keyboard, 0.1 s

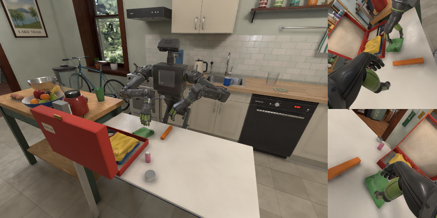R -106 585 934, 4 99 -12, -14 -11 -98, 52, tips 15 13 124, 21 80 125, 4 80 125, -12 80 121, -27 83 109. L 98 483 830, 0 100 0, 100 0 2, 50, tips 15 -14 124, 21 -79 125, 4 -80 125, -13 -80 122, -28 -82 109. Base. Camera 1469, 0 45 89, 100 -1 0

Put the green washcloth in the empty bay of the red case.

R> a1 f1 w2 i1 e3 x1 L> d3 f1 w1 e2
